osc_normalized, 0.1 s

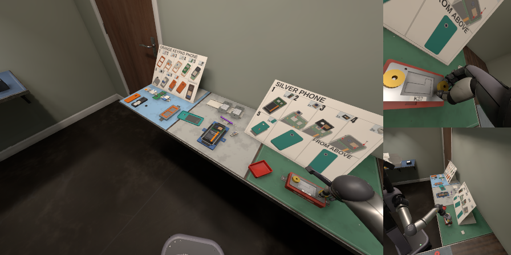R 369 -453 42, -1 2 -100, 47 -88 -2, 16, tips 12 26 104, 17 56 105, 3 52 105, -11 49 102. Base. Camera 127 9 587, 67 11 -73, 15 -99 0

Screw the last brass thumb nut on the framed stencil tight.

[0.001, 0.005, -0.001, -0.001, 0.000, -0.301, 0.97, 0.000, 0.000, 0.000, 0.000, 0.000, 0.000, 0.000, 0.000, 0.000, 0.000, 0.000, 0.000, 0.000, 0.000, 0.000]
